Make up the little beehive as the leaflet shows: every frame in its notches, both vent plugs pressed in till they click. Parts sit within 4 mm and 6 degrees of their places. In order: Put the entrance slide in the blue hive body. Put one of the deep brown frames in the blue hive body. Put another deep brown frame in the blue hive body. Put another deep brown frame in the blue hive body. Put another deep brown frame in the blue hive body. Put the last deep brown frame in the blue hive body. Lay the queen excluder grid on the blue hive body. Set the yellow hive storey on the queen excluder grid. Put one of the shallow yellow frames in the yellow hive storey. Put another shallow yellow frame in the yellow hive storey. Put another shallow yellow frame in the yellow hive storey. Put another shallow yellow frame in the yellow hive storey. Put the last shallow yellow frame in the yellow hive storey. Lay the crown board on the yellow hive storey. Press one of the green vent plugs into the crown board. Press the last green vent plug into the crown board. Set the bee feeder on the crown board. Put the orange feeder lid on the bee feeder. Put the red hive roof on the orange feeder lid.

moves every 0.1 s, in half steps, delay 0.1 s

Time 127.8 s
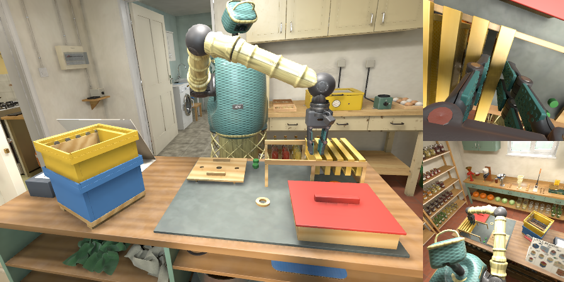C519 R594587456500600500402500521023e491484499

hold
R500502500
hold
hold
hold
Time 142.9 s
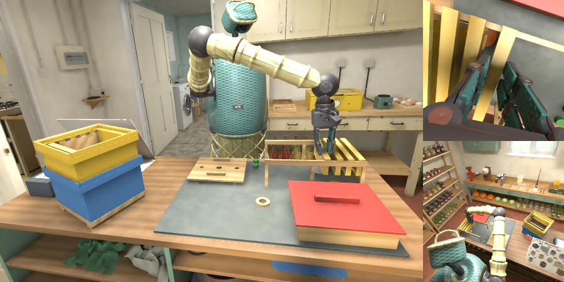C519 R601587454504600499402504521024e496486499

R509498500501500507500
R504500500
R500500500499500502500
R500500500499500502486
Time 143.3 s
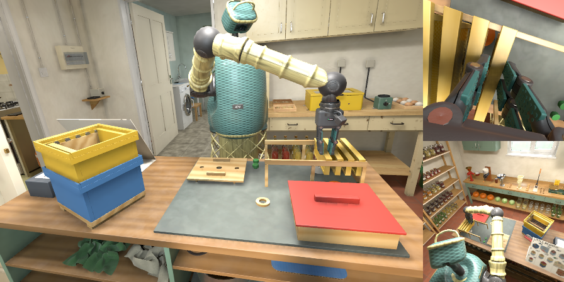C519 R602587454501600500402501521024e499486499

hold
hold
hold
hold
hold
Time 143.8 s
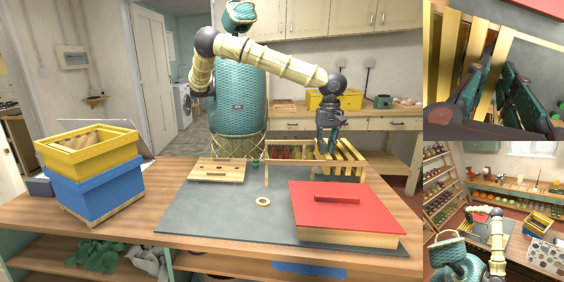C519 R602587454500600500402500521019e499486499

R500480500
R500456500
R499426502
R497410501e486466515
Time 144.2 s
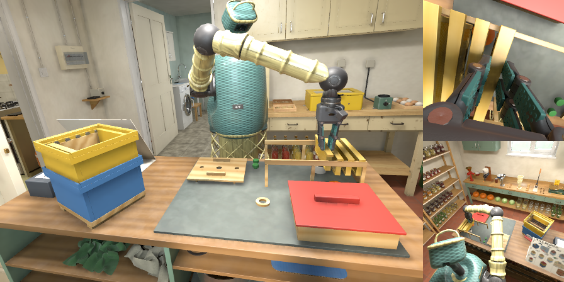C519 R602579454500600499402500521019e498482501

R492410498502502501500
R480420499503506499500
R452432499501512498500
R421442498500518500500
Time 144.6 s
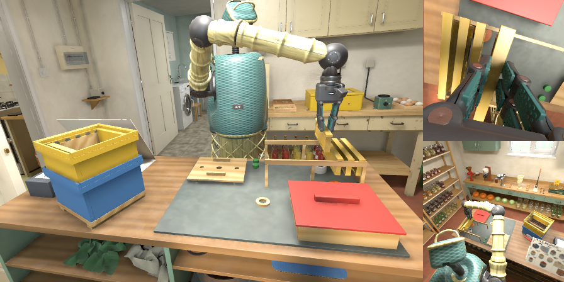C519 R597561454501600500403501526019e491473505

R402454497502524501500e417462520
R396466495502526501500e413470520
R393476493502528501500e413472525
R391478497502528501500e414472527
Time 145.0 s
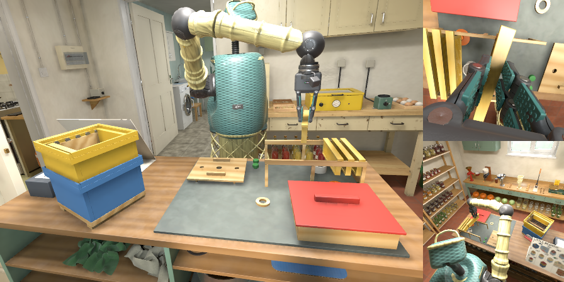C519 R576553452501600500410501543019e473466510

R390478498502528501500e415474530
R390478494502526501500e418476532
R391482492502526501500e422480534
R393482493499528502500e423482536
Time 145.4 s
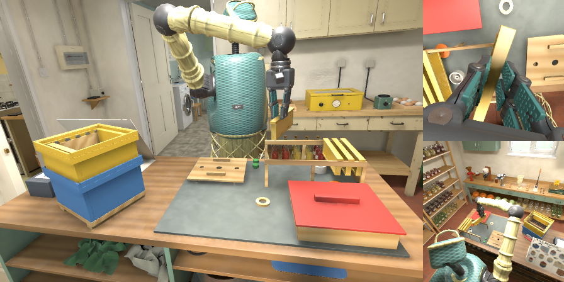C519 R552549451501600500420501560019e455460517

R393482496499528502500e425486537
R392478495501526503500e428486539
R390480494502526501500e430490540
R390480494502528501500e432492541
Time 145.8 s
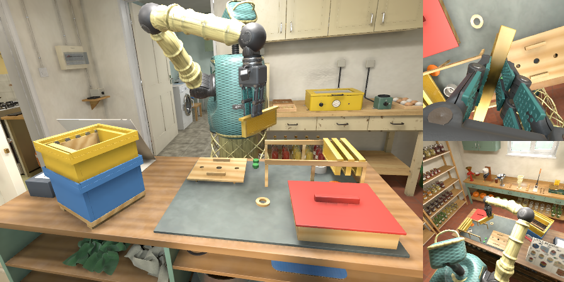C519 R528545450501600500434501575019e438458525

R392480495502528501500e434494541
R393480493500526500500e438494541
R393482493499526502500e440496542
R393480496499526502500e443498541
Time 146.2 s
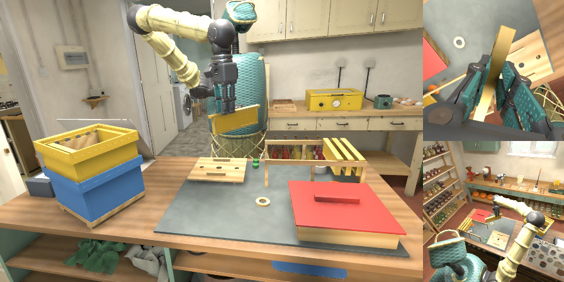C519 R505541448501600500451501587019e424457534

R392480495502528501500e444500542
R392480495502528501500e449502542
R393480493499526502500e452504541
R393480493499526502500e454504540
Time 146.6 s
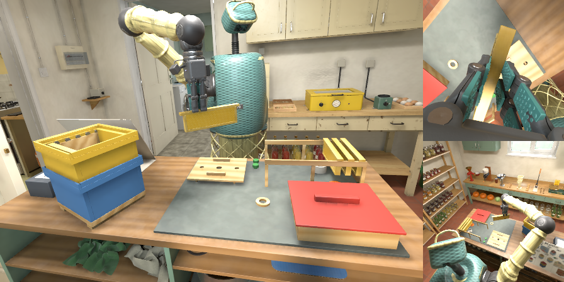C519 R482537447501600500469500595019e412457543

R393478493500528500500e458504537
R393478493502528501500e459506536
R394480494501526503500e462508533
R392480495499526502500
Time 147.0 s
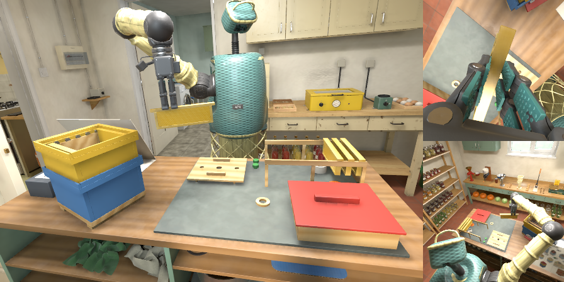C519 R458533445501600500489500599019e403459551

R393480496499526502500
R393480496500528500500
R394480494500526500500e474512523
R394480494501526503500e473514520
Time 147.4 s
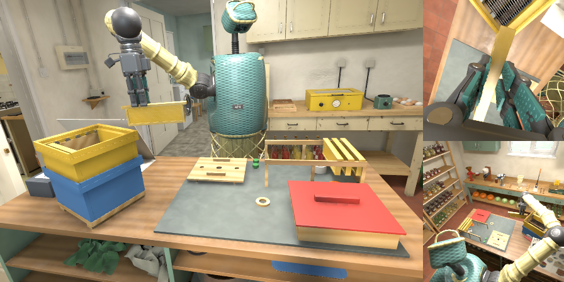C519 R435528444501600500509500600019e396461558

R394480494501528503500
R395480492499528502500
R394480494499526502500
R392480495499526502500e484514510
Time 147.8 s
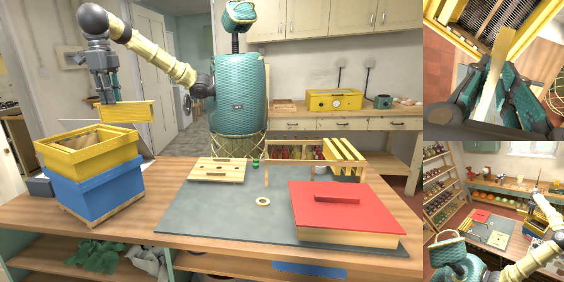C519 R411525442501600500529500596019e392463561

R392486495499528502500e484518506
R392492495499528502500e487516500
R393502496500526500500e487518496
R402512495500524500500e488520492
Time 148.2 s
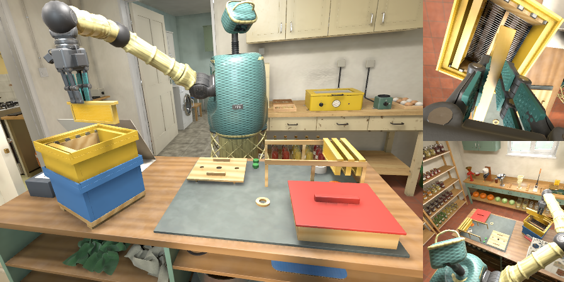C519 R388523441501600500548500588019e388467562

R422528496501520503500e488522492
R446538496501514503500
R475538497499508502500
R494530499
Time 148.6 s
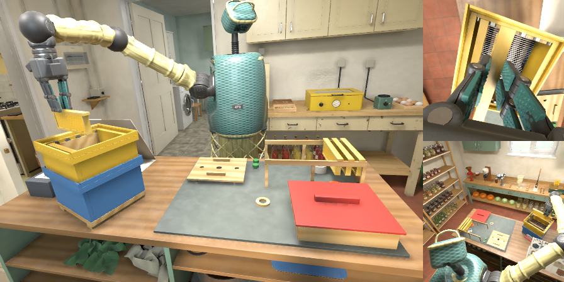C519 R375531440501600500558499582019e386472560

R502516501
hold
hold
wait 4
R504496502
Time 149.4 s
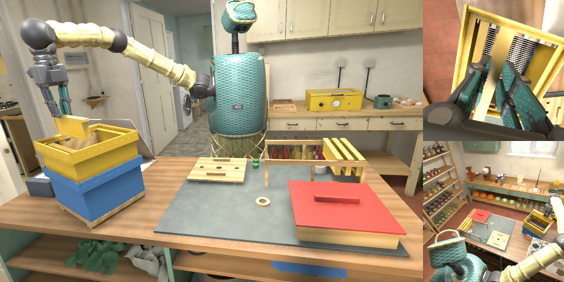C519 R375533440500600500558500582019e385472560

hold
hold
hold
R500510500
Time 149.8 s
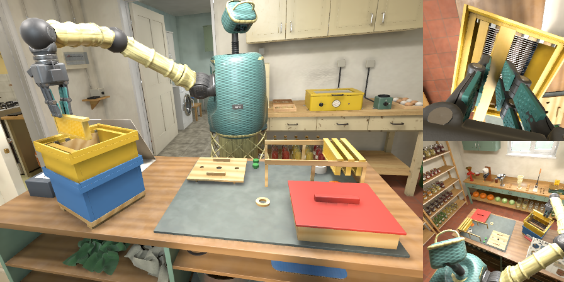C519 R375533440500600500558500582019e385472561

R500524500
R502544501
R502558501
R502564501e485524499
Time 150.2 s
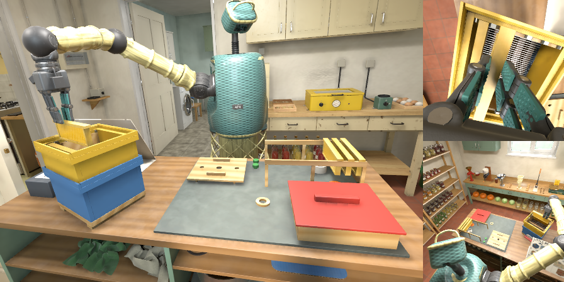C519 R375542440500600500558500582019e384474560

R502560501e485524499
R502550501e489518499
R502534501e494512499
R504524502e496510500
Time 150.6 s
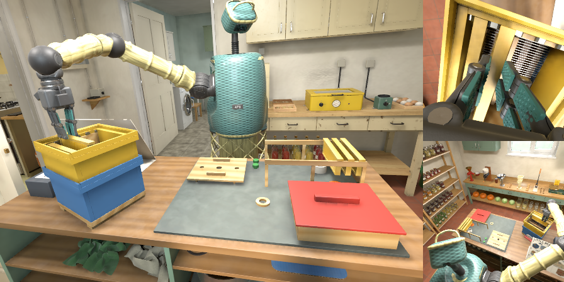C519 R375553440500600500558500582019e382478560

R504520502
R502516501
R500514500500500500510
R502508501500500500505
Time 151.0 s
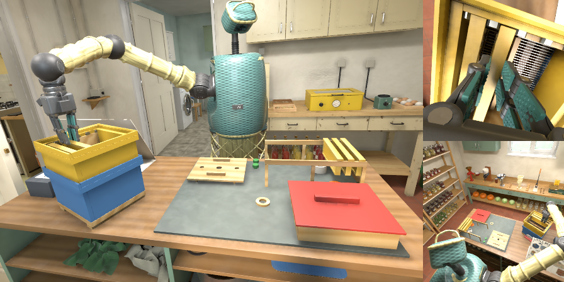C519 R375557440500600500558500582023e381480559

R502502501
hold
hold
hold
R502474501
